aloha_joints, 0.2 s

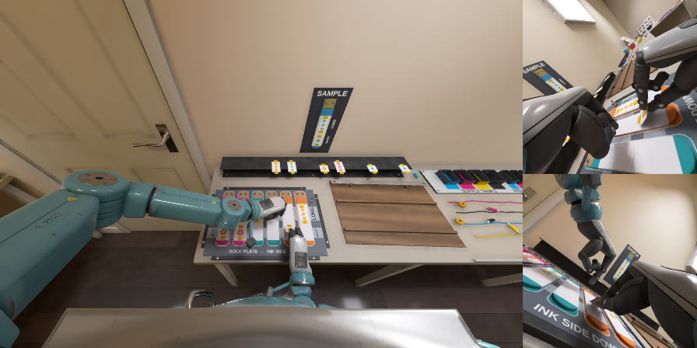R joints 3 27 -74 98 97 77 -67, 340 -102 40, 77 0 -64, 63 -12 76, 0, tips 15 42 124, 16 53 126, 6 45 67. L joints 66 21 -113 94 -16 -23 88, 406 -68 52, 19 -32 -93, -46 81 -37, 0, tips 21 -44 80, 17 -48 125, 6 -44 75. Torso joints 425. Base. Head 0 50. Camera 111 0 627, 64 0 -77, 0 -100 0
[1.159, 0.368, -1.969, 1.648, -0.275, -0.401, 1.531, 0.00, 0.021, -0.044, 0.080, 0.017, -0.048, 0.125, 0.006, -0.044, 0.075, 0.056, 0.466, -1.299, 1.717, 1.686, 1.352, -1.178, 0.00, 0.015, 0.042, 0.124, 0.016, 0.053, 0.126, 0.006, 0.045, 0.067, 0.425, 0.000, 0.000, 0.000, 0.001, 0.872]

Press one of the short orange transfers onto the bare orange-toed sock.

[1.158, 0.368, -1.967, 1.649, -0.276, -0.401, 1.531, 0.00, 0.021, -0.044, 0.080, 0.017, -0.048, 0.125, 0.006, -0.044, 0.074, 0.056, 0.466, -1.299, 1.718, 1.688, 1.351, -1.179, 0.00, 0.015, 0.047, 0.123, 0.017, 0.046, 0.124, 0.006, 0.045, 0.067, 0.425, 0.000, 0.000, 0.000, 0.000, 0.871]
